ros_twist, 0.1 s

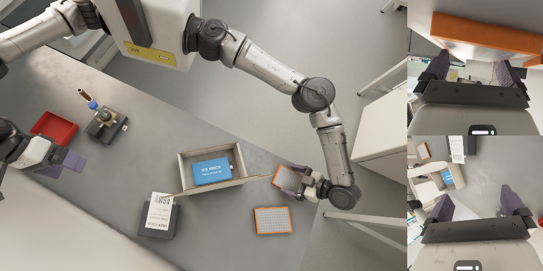R 575 -2 1075, 9 54 -84, 34 -81 -48, 94. L 374 657 831, -15 -69 -71, 98 -21 0, 94. Base. Camera 548 355 1570, -31 -9 -95, -30 95 1

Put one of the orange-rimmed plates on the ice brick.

right_twist: {linear: {x: 0.000, y: 0.000, z: 0.000}, angular: {x: 0.00, y: 0.00, z: 0.00}}
right_gripper: {position: 0.094}
left_twist: {linear: {x: -0.003, y: -0.005, z: -0.016}, angular: {x: 0.00, y: 0.00, z: 0.00}}
left_gripper: {position: 0.094}
cmd_vel: {linear: {x: 0.000, y: 0.000}, angular: {z: 0.00}}
